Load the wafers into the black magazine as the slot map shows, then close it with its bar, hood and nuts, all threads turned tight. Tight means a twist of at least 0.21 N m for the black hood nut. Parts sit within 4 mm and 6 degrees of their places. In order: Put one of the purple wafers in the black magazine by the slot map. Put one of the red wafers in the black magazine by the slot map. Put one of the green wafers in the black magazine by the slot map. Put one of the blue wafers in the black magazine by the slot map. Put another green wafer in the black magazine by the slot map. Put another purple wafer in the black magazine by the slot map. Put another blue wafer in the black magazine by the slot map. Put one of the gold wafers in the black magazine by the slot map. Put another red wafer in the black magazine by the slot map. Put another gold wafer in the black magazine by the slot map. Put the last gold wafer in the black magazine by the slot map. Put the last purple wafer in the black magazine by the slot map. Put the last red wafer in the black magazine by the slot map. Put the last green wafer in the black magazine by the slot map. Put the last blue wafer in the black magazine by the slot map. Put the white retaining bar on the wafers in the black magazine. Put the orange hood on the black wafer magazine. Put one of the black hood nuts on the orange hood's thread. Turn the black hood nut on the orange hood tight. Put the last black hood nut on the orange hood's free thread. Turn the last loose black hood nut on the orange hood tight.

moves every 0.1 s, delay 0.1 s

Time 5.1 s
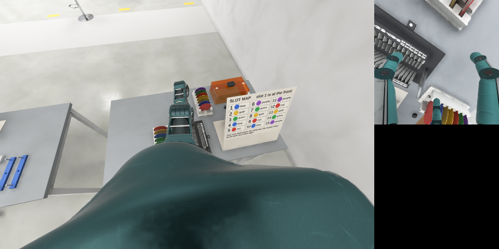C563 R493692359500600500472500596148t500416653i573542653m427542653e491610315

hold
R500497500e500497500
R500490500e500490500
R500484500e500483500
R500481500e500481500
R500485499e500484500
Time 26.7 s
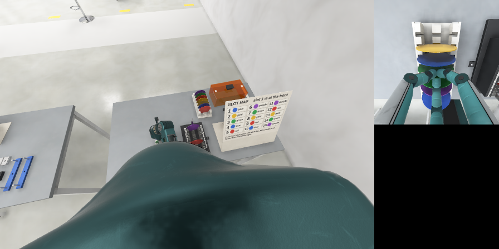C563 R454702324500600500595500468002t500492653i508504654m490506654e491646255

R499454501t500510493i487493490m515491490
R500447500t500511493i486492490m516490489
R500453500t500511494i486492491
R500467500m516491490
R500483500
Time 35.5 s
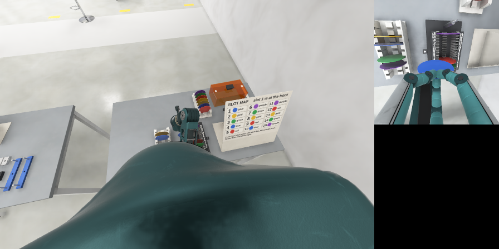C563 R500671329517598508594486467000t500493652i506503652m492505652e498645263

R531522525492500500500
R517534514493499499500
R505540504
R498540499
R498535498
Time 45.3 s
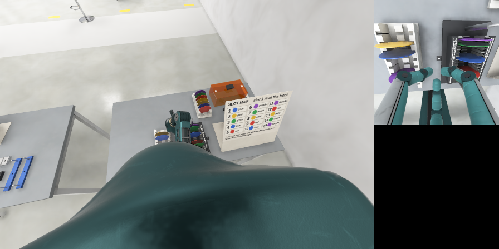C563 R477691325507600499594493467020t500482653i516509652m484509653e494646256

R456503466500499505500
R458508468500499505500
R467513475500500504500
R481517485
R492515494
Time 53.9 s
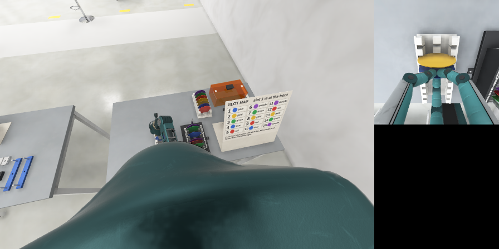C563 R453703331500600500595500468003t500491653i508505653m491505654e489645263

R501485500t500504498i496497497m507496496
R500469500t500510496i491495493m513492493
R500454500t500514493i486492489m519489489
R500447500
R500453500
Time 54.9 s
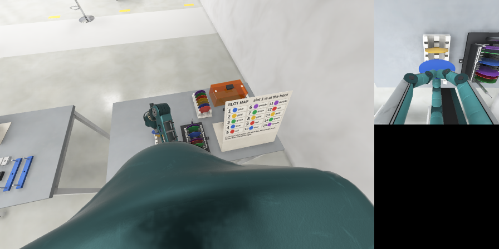C563 R453676331500600500595500468000t500493652i506504652m492505653e488643267

R514498497500500498500
R531496494500501496500
R546495490500501493500
R556494488500500490500
R560494487501500489500
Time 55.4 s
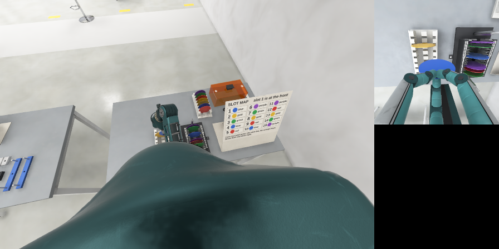C563 R468674328507600500594493468000t500493652i506504652m492505653e491644264

R562494486501500488500
R562494486503501487500
R559496486505501487500
R552501488503500488500
R542506490499500490500
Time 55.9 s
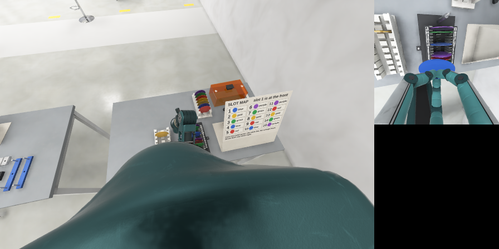C563 R503672320530595506590474466000t500493652i506504652m492505653e496646255

R528517495496501494500
R515527498495500498500
R506534500497500499500
R501538500
R499537499
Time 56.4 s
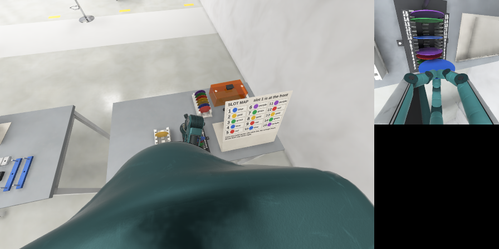C563 R511684319534594500589468467000t500493652i506504652m492505653e496646252

R499534499
R500528500
R500522500
R500513500
hold
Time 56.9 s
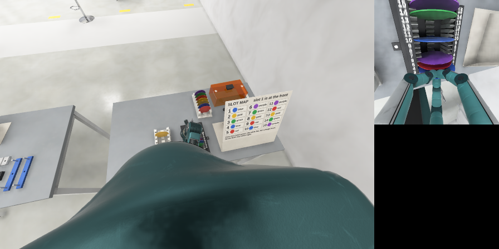C563 R511700319535594501589467467000t500493652i506504652m492505653e495647248

hold
hold
Rt500508496i490494493m513492492
Rt500503499i496498498m505497498
Rt500499500i501500500m499500500
Rt500498500i501501500
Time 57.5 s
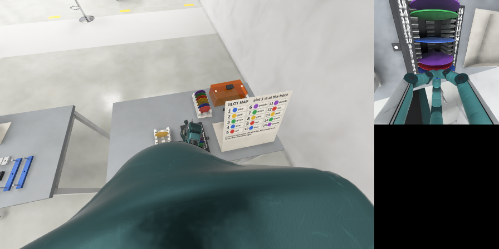C563 R511700319535594501589468467000t500493652i507504652m491505654e495647248

Rt500498500i502501500m499501500
Rt500497500i502501500m499501499
Rt500493501i505503500m495503499
Rt500488501i507504500m493504498
Rt500486502i508504501m495503499
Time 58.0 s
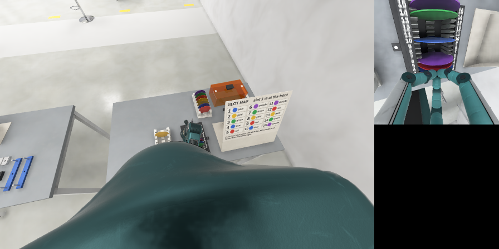C563 R511700319535594501589468467008t500490651i510506652m487507653e495647248

Rt500487502i505503501
R500499500t500493501
R497489501t500502500m500500501
R491479503500500502500t500505500
R475478509500500505500m501500500
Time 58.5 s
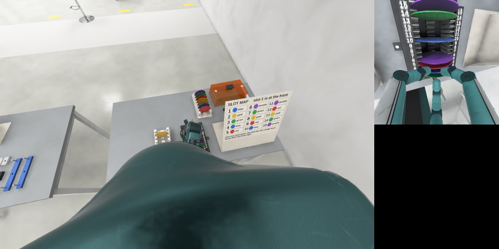C563 R510697319534594501589468467023t500478652i516509653m483510653e495647248

R460483514500500507500
R451491517499500508500
R447497518499500509500
R446499518500499510500
R446499518500499511500
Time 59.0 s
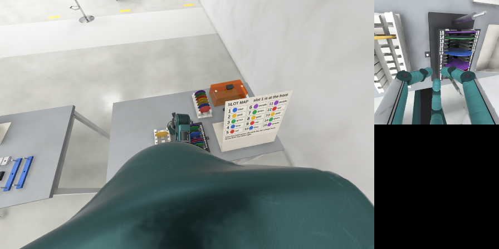C563 R483691328520598500593482468020t500482653i516509653m484509652e494646257

R447499518500500511500
R447500518500500511500
R449504517500500510500
R455510516500500508500
R470515511500500506500
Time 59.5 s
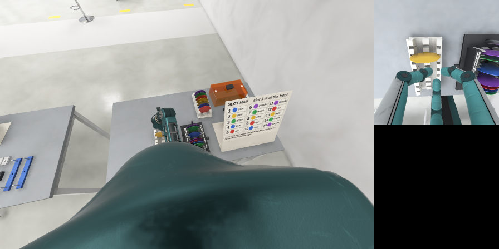C563 R456693337503600499595497468020t500482653i516509653m484509652e488643268

R485517506
R495512502
hold
hold
hold
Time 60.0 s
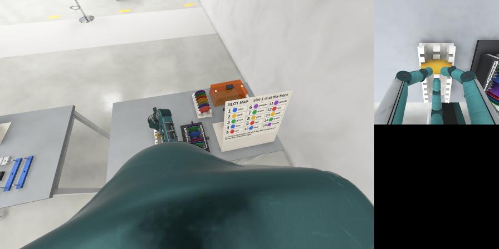C563 R451697338500600500595500468020t500482653i516509653m484509652e487643270

R501507499t500503500i497498500m502499500
R501514499t500505500i495497500m504497500
R501514499t500505500
R500508500t500505500i495497500m505497500
R500504500t500505500i495497500m505497500
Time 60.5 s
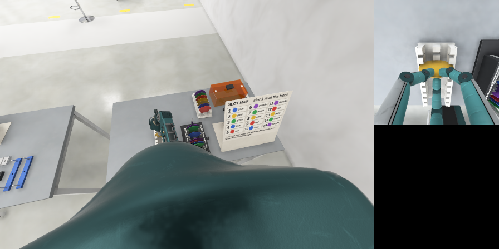C563 R452702338500600500595500468011t500486653i512507653m488507653e487643269

Rt500505500i495497500m505497500
Rt500505500i495497500m505497500
R500497500t500501499i498499498m502499498
R500485500t500505497i493496495m508495495
R500469500t500509494i487493491m514492490
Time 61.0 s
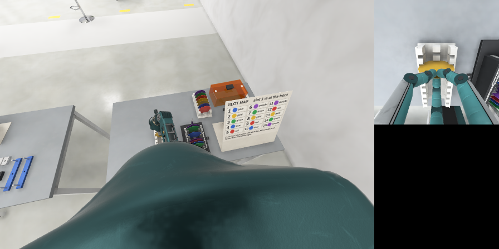C563 R451700338500600500595500468002t500491652i508504652m491505653e487643269

R500454501t500511494i485491490m516491490
R500447500
R501454500500500500500
R501467500
R500483500
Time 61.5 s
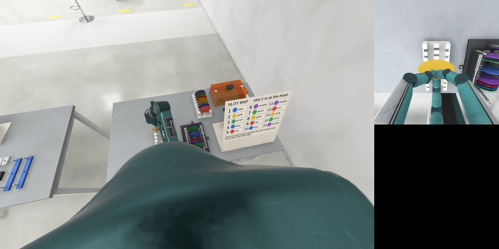C563 R452677338500600501595501468000t500493651i506503651m492505652e487642272

hold
R500499500
hold
R502500499
R512499495500500499500
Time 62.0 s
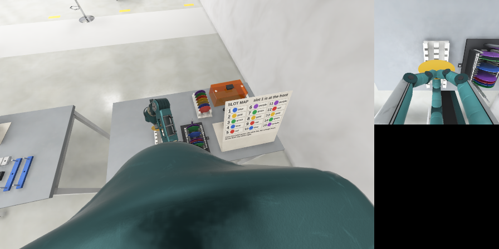C563 R452676338500600500595500468000t500493651i506503651m492505652e486641273

R525498489500500497500
R539496483500500494500
R549495479501500492500
R554495477501500490500
R555495477501500489500
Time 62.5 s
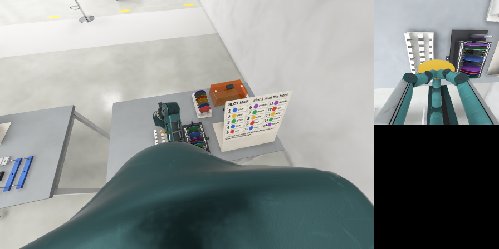C563 R473674329511599502594490468000t500493651i506503651m492505652e492645264

R555495477502500489500
R555495477503500489500
R554496477504500488500
R552498478505501488500
R543504481501501491500
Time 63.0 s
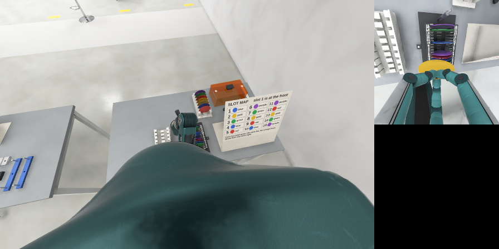C563 R503671317530595509591475466000t500493651i506503651m492505652e495647250

R532511486497500494500
R519520493495500497500
R509529498495500499500
R503535500
R500537500
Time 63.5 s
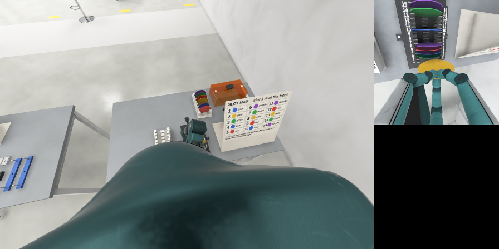C563 R513684313534594502589469468000t500493651i506503651m492505652e495647245

R499534499
R500530499
R500526500
R500521500
R500511500
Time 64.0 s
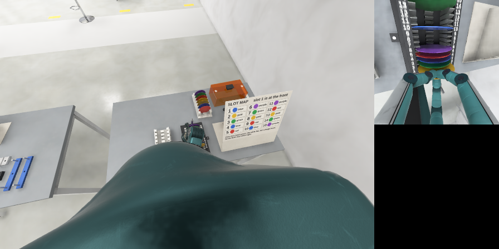C563 R513698313534594502589468468000t500493651i506503651m492505652e494647242

R500503500
hold
hold
Rt500507496i489493493m513492492
Rt500500499i497498497m505497496
Rt500492501i506504500m496502499
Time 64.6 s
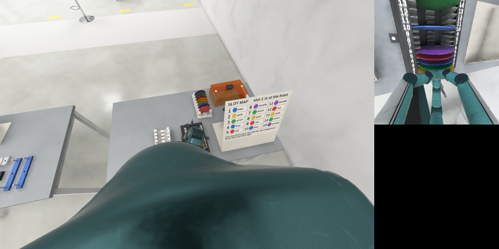C563 R513700313534594503589469468000t500493651i506503651m492505652e494647241

R500501500t500489501i510506501m493504500
Rt500488502i511506502m492504501
Rt500489502i507504501
Ri502501501m498501501
Rt500500501
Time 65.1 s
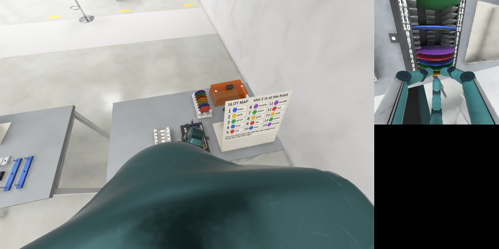C563 R513700313534594503589469468021t500481652i516509653m484509652e494647241

R501493499501502501500t500503500i499500500
R501482498502506502500t500503500
R504474493504515506500
R507471485507526510500
R511472478508534513500
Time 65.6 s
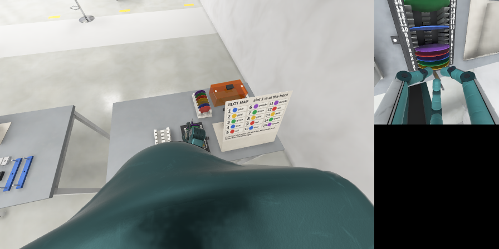C563 R514692311528596502585476452020t500481653i516509652m484509653e493646238

R513474473507538514500
R513477472504538514500
R513479472502537513500
R511483476501530510500
R509486480500520506500
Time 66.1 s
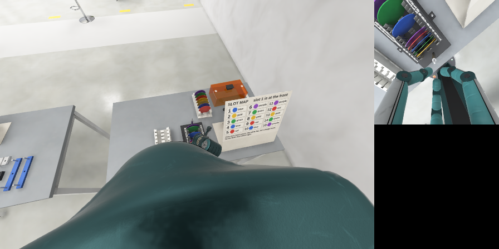C563 R519680298506600501543498410020t500482653i516509652m484509653e486645233

R506491486499511503500
R503496494
hold
hold
hold
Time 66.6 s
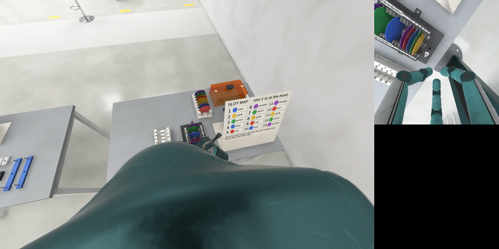C563 R521676292500600500524500403020t500482653i516509652m484509653e482645233

B503500500
B513500498
B527500496
B541500495
B551500494
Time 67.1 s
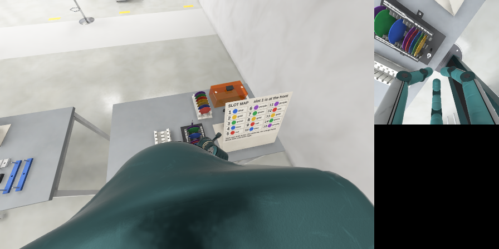C563 R521676293500600501525501403020t500482653i516509652m484509653e482645235

B558500493
B561499492
B560499491
B555500493
B547500496
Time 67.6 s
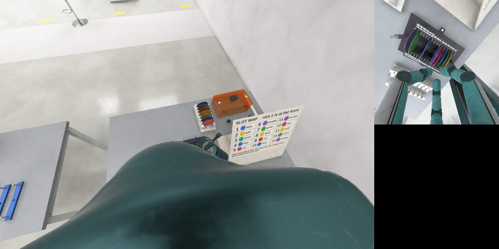C563 R522676291500600500525500403020t500482653i516509652m484509653e483645232

B536500495
B523500496
hold
hold
hold
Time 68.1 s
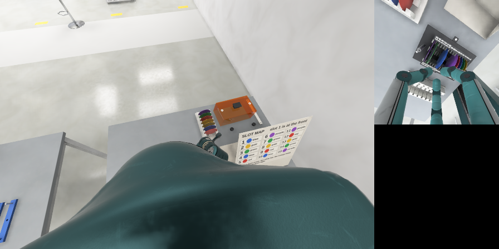C563 R522676291500600499525499403020t500482653i516509652m484509653e483645231

hold
hold
hold
hold
hold
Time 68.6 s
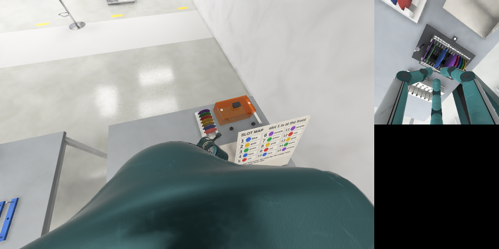C563 R522676291500600500525500403020t500482653i516509652m484509653e483645232

hold
R505503510
R510507525
R515511540
R519514549500501500500
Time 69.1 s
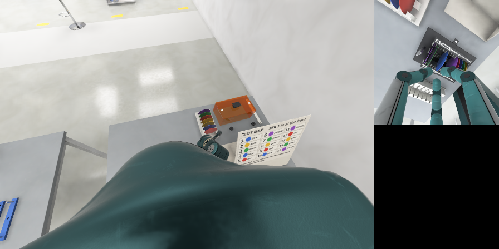C563 R524678299500600500525500403020t500482653i516509652m484509653e490646239

R520515552
R521514552
R521514552
R520515552501501500500
R519519549
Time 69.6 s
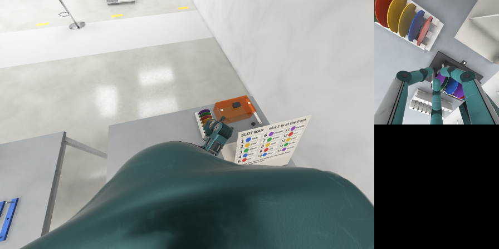C563 R534685324500600499524499403020t500482653i516509652m484509653e502646255

R517523544
R511523529
R506521514
R502513503
hold
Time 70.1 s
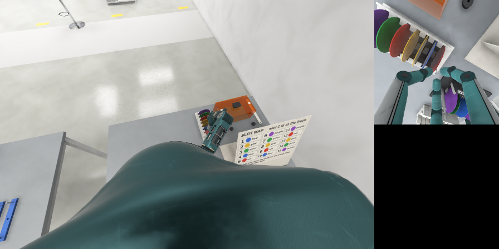C563 R541696342499600499523499403020t500482653i516509652m484509653e511641270

hold
hold
R502505501t500503500i498499500m503498500
R504510500t500505500i496497500m505497500
R503512500t500505500
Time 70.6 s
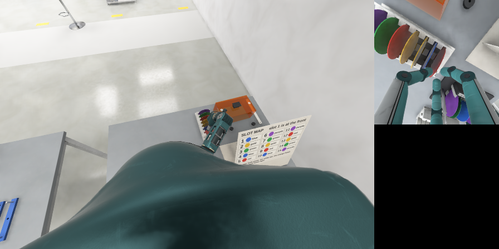C563 R542699343500600500523500403018t500483653i515509653m485509653e511641270

R501511500t500505500i495497500m506497500
R500507500t500505500i495497500m506497500
Rt500505500i495497500m506497500
Rt500506500i495497500m506497499
R500498500t500500499i495497500m501499499
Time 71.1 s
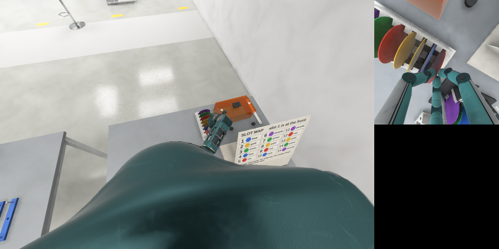C563 R543703343500600500523500403004t500489653i509505653m492505654e511641270

R500485500t500505497i495497497m506496496
R500469500t500509495i490494493m512493493
R500454500t500515492i486492489m516490489
R500447500
R500453500m515491490
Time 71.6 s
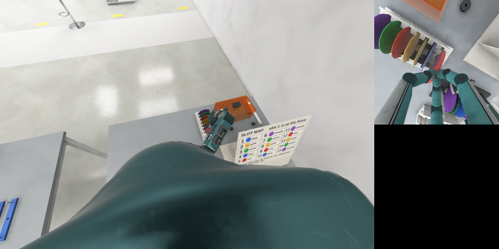C563 R543688343500600500523500403000t500490653i506504652m494503653e512641271

R500466500t500513493
R500483500
hold
hold
hold
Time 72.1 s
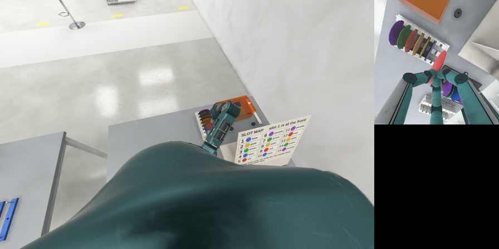C563 R543676343500600500523500403000t500490652i506504652m494503652e513640273

R494498488
R489496473i486492491m514491491
R483494458
R479493448500499500500
R476493443500499500500
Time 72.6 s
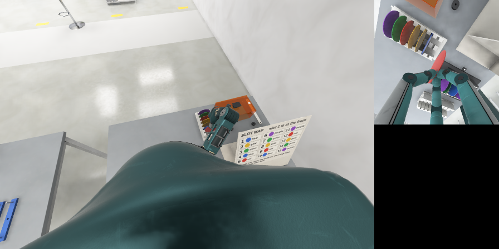C563 R538674332500600500523500403000t500490652i506504652m494503652e508643265

R476494443500499500500m513491491
R476495443m513491491
R477497444m513491491
R480507451499499501500m513491491
R484519462i486491490m513491491
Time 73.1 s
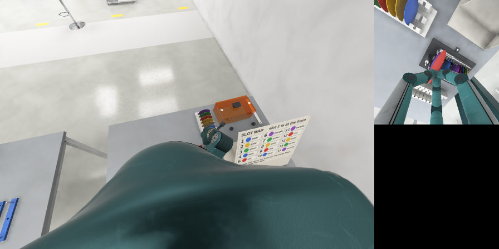C563 R526671302500600502524501403000t500490652i506504652m494503652e492647241

R491533479i486491490m513491491
R497542493i486491490m513491491
R500542500i486491490m513491491
R501536501i486491490m513491491
R501530500i486491490m513491491
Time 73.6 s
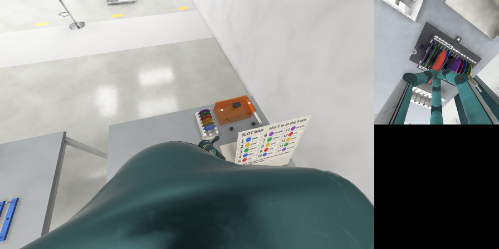C563 R522690292499600501525501403000t500490652i506504652m494503652e479644230

R500525499i486491490m513491491
R499521499i486491490m513491492
R499519500i486491490m512491492
R500512501i486490490m512491492
Ri486490490m512490492
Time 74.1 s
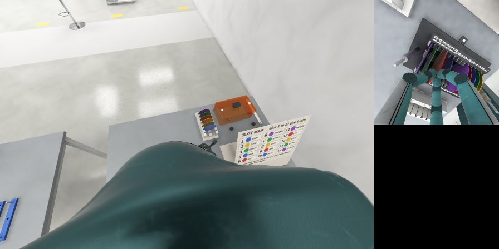C563 R522703292499600501525501403000t500490652i506504652m494503653e479644229

Ri486490490m512490492
Ri486490490m512490492
Rt500510495i489492493m509493494
Rt500503498i496497497m503497498
Rt500499500i501500500m499500500
Rt500499500i501501500m499501500
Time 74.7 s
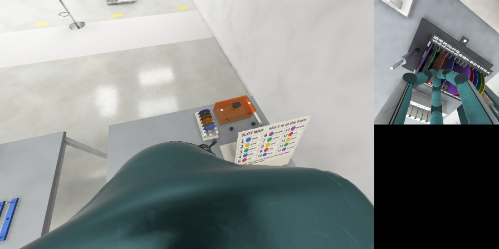C563 R522703292499600501525501403000t500490653i506504652m494504653e479644229

Rt500499500i502501500m498501500
Rt500498500i502501500m498501500
Rt500495500i505503500m494504500
Rt500491499i507504500m491505499
Rt500495499m493504499
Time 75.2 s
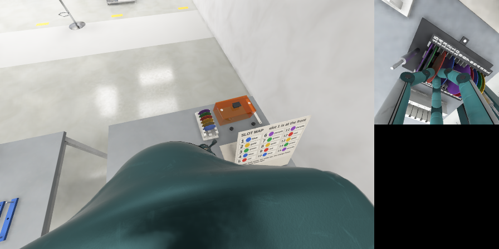C563 R522703292499600501525501403012t500484653i512507652m488507653e479644229

Rm496502500
R500498500t500497501
R500488501
R500478502t500497501
R503475510t500500501
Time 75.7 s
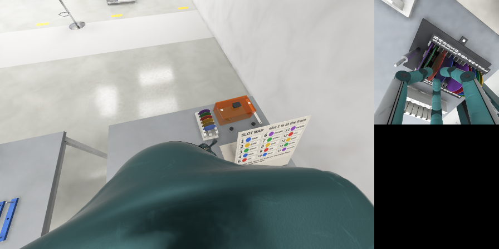C563 R522699292500600501525501403020t500481652i515509652m484509652e478644229

R506478520t500501500
R510485534
R513492546500501500500
R515496555
R516498558
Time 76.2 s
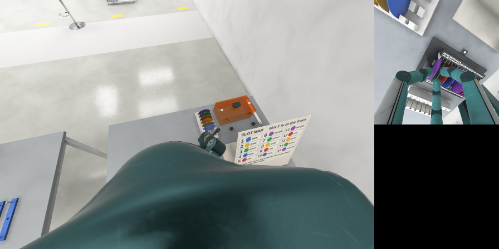C563 R527691312500600501524501403020t500481652i515509652m484509652e493647242

R516499560500501500500
R516499559
R516499559
R517500558
R515504550
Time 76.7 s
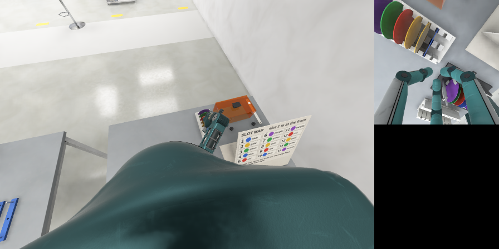C563 R536691344500600500523500403020t500481652i515509652m484509652e509642270

R511509539501501499500
R507515525
R504517513
R502512504501500500500
hold
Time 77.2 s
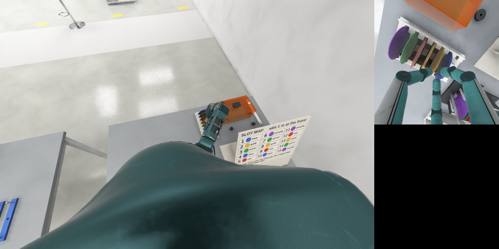C563 R539697356500600500523500403020t500481652i515509652m484509652e513637281

hold
hold
R500509500t500505500i496498500m504497500
R499516500500499500500
R499514500t500505500i496498500m505497500
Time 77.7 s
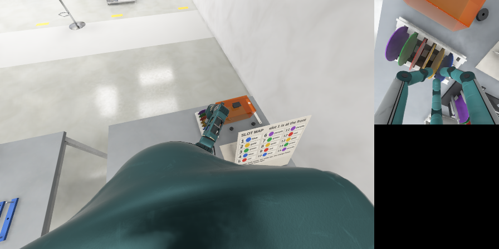C563 R539701356500600500523500403014t500485652i513508652m487508653e513636281

R500508500t500505500i496498500m505497500
R500504500t500505500i496498500m505497500
Rt500505500i496498500m505497500
Rt500500499i496497500m505497500
R500498500t500499500i495497500m500500499
